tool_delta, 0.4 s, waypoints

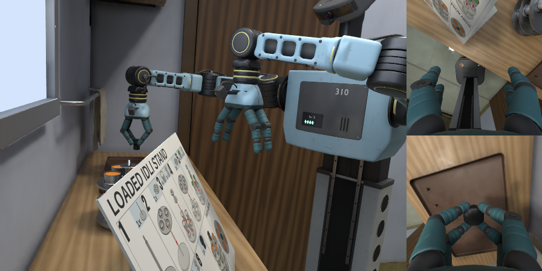R -215 230 1150, 1 100 0, -100 1 4, 11, tips 19 -14 129, 19 14 129, -19 12 129, -19 -13 129. L 98 140 779, 0 100 0, -67 0 74, 112, tips 19 66 131, 19 -66 131, -19 -66 131, -19 66 131. Base. Camera 386, 1 17 99, 100 -7 0

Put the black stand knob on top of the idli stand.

R659482465499500455489t500511495i500481491m500485493r500516493 L500500500500500500500 B500500500
